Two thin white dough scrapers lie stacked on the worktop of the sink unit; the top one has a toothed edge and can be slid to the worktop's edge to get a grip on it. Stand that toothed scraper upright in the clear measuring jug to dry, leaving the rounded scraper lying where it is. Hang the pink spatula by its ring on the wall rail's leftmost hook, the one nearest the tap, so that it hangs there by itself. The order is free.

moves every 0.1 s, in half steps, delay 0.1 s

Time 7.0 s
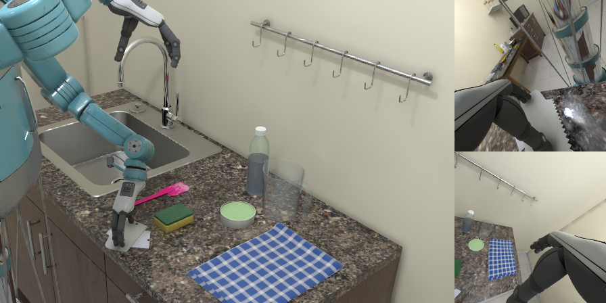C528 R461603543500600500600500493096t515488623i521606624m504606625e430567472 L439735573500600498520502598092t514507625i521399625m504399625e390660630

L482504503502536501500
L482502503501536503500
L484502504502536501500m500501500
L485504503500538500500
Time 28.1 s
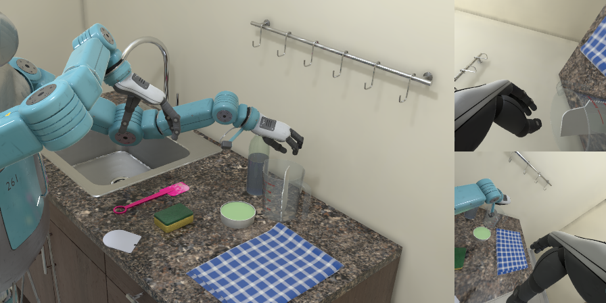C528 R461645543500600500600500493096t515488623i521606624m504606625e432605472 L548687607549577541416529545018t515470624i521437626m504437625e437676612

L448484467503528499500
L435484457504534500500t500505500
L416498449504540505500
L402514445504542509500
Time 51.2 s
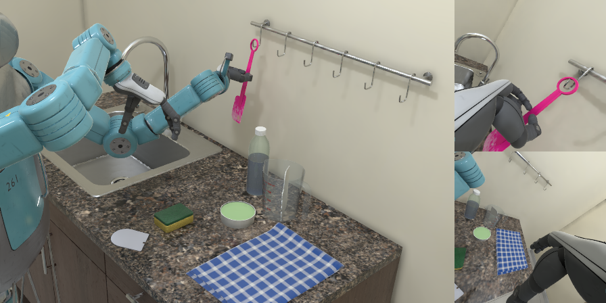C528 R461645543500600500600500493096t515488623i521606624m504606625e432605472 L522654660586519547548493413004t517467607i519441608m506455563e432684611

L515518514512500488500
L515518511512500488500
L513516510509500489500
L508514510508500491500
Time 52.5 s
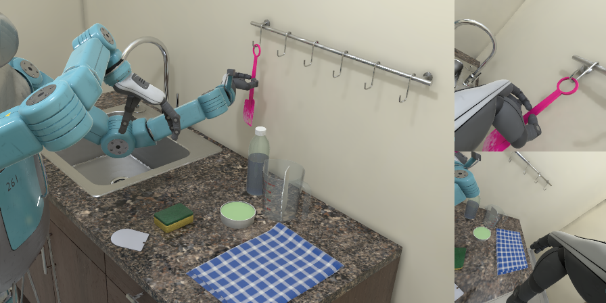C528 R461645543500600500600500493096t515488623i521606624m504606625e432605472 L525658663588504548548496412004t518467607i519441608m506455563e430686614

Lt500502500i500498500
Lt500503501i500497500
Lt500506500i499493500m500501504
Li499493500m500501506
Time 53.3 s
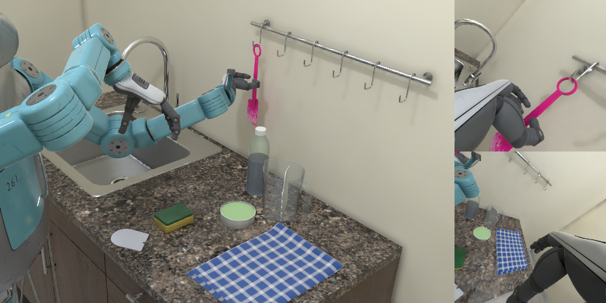C528 R461645543500600500600500493096t515488623i521606624m504606625e432605472 L525658663588504548548496412015t517474606i518432608m506457572e430686613

L482500492
L468498484
L456498476i500499500
L445498468e463536499
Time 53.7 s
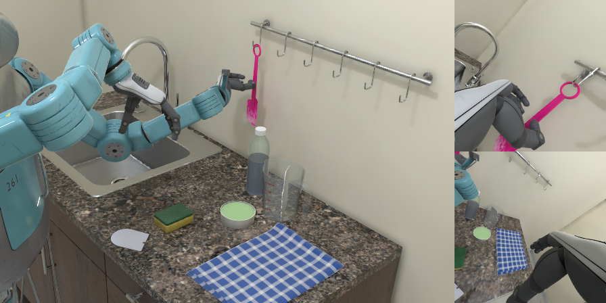C528 R461645543500600500600500493096t515488623i521606624m504606625e432605472 L519658660588504548548496412020t517478606i517428607m506456574e426690613

L434498462
L432496462
L439496466
L452498472
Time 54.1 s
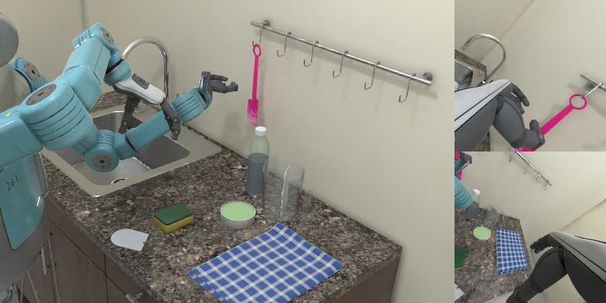C528 R461645543500600500600500493096t515488623i521606624m504606625e432605472 L507658653588504548548496412020t517478606i517428607m506456574e420697612

L464498479
L476498486
L490500494
hold
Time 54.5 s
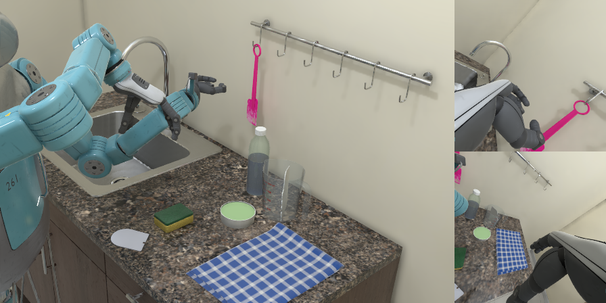C528 R461645543500600500600500493096t515488623i521606624m504606625e432605472 L500657649588504548548496412020t517478606i517428607m506456574e415701610

hold
hold
hold
hold
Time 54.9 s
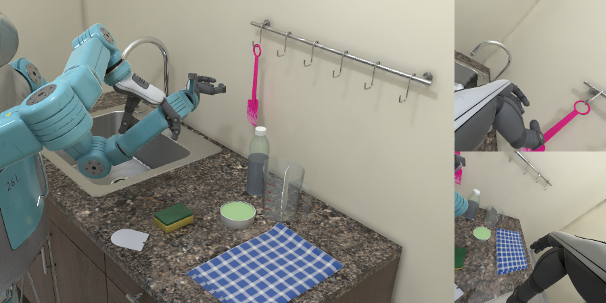C528 R461645543500600500600500493096t515488623i521606624m504606625e432605472 L500657649588504548548496412020t517478606i517428607m506456574e415701610

hold
hold
hold
hold
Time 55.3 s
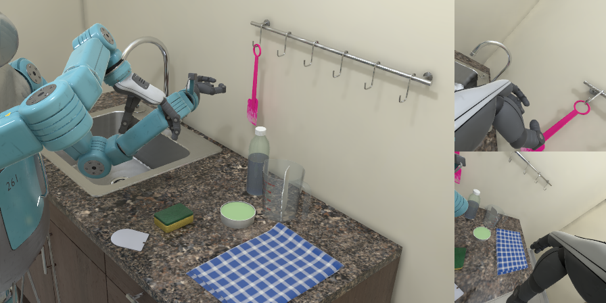C528 R461645543500600500600500493096t515488623i521606624m504606625e432605472 L500657649588504548548496412020t517478606i517428607m506456574e415701610

hold
hold
hold
hold
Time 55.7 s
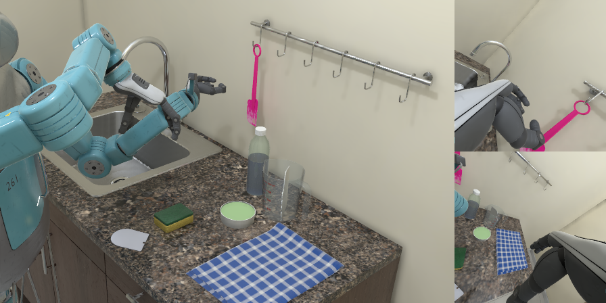C528 R461645543500600500600500493096t515488623i521606624m504606625e432605472 L500657649588504548548496412020t517478606i517428607m506456574e415701610

hold
hold
hold
hold
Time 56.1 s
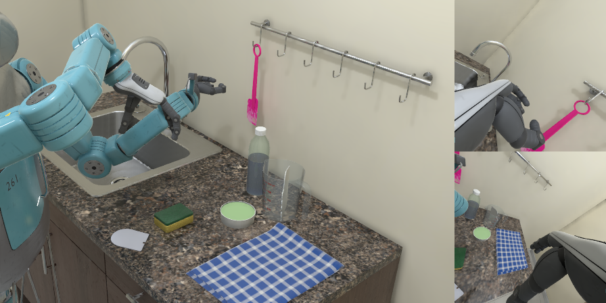C528 R461645543500600500600500493096t515488623i521606624m504606625e432605472 L500657649588504548548496412020t517478606i517428607m506456574e415701610

hold
hold
hold
hold
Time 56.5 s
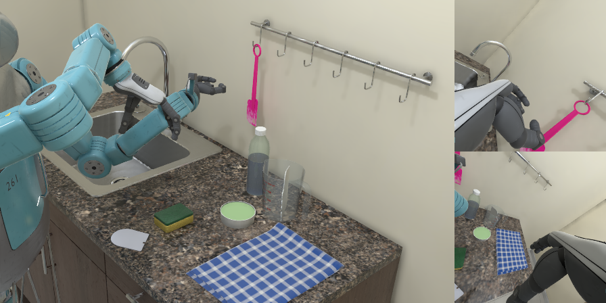C528 R461645543500600500600500493096t515488623i521606624m504606625e432605472 L500657649588504548548496412020t517478606i517428607m506456574e415701610

hold
hold
hold
hold
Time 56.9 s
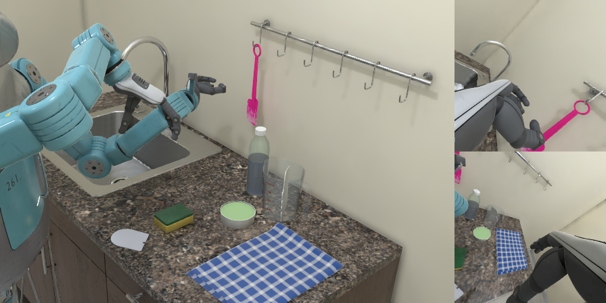C528 R461645543500600500600500493096t515488623i521606624m504606625e432605472 L500657649588504548548496412020t517478606i517428607m506456574e415701610

hold
hold
hold
hold
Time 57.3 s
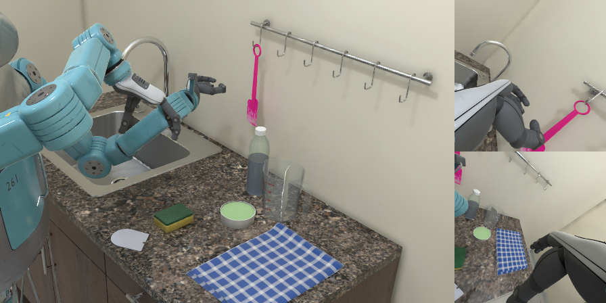C528 R461645543500600500600500493096t515488623i521606624m504606625e432605472 L500657649588504548548496412020t517478606i517428607m506456574e415701610

hold
hold
hold
hold
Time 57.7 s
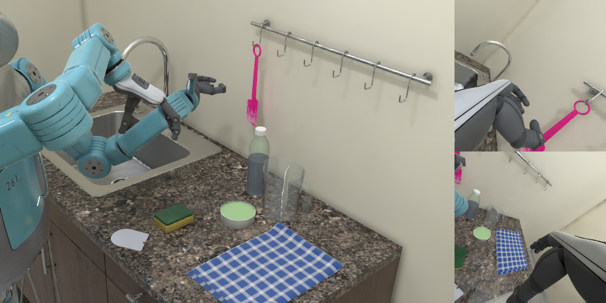C528 R461645543500600500600500493096t515488623i521606624m504606625e432605472 L500657649588504548548496412020t517478606i517428607m506456574e415701610

done
